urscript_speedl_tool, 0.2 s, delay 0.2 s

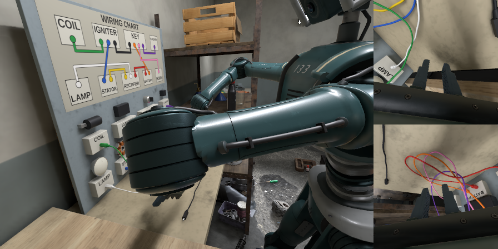R 4 340 885, -19 81 55, -92 4 -38, 25. L -125 404 485, -57 81 13, 34 37 -86, 26. Base. Camera 471, -2 32 95, 100 6 0

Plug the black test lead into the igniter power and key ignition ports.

speedl(in_tool([-0.078, -0.171, 0.088, 0.40, 0.02, 0.57]), a=5) # right
rq_move(197) # right
speedl(in_tool([0.040, 0.033, -0.056, -0.57, -0.21, -0.35]), a=5) # left
rq_move(195) # left
set_base([0.000, 0.000, 0.00])
